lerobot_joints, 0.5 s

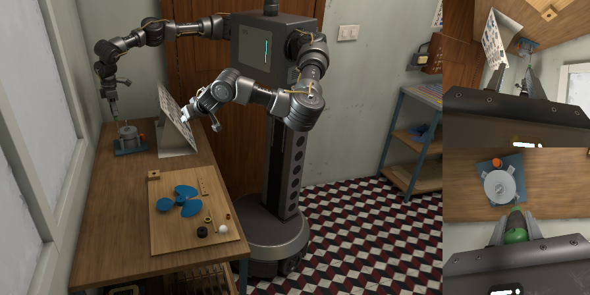R joints 95 18 -120 40 -74 24 125, 675 -343 223, 0 0 -100, 20 98 0, 33. L joints 71 42 -62 102 -63 17 61, 529 114 326, 0 -78 -62, 100 0 0, 40. Torso joints 847. Base. Camera 1039 1063 842, -48 -71 -52, -82 57 -2
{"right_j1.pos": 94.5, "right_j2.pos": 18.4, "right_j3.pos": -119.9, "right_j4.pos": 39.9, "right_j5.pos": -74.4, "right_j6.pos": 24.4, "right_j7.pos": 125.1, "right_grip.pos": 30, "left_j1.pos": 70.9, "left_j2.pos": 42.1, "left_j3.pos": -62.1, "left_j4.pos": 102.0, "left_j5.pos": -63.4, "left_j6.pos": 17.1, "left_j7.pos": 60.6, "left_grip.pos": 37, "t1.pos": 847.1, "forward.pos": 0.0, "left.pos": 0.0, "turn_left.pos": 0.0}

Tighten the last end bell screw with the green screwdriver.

{"right_j1.pos": 93.6, "right_j2.pos": 18.5, "right_j3.pos": -118.2, "right_j4.pos": 39.1, "right_j5.pos": -75.0, "right_j6.pos": 22.9, "right_j7.pos": 144.6, "right_grip.pos": 18, "left_j1.pos": 70.8, "left_j2.pos": 41.9, "left_j3.pos": -62.2, "left_j4.pos": 101.7, "left_j5.pos": -63.4, "left_j6.pos": 17.0, "left_j7.pos": 60.3, "left_grip.pos": 37, "t1.pos": 848.6, "forward.pos": 0.1, "left.pos": 0.0, "turn_left.pos": 0.0}
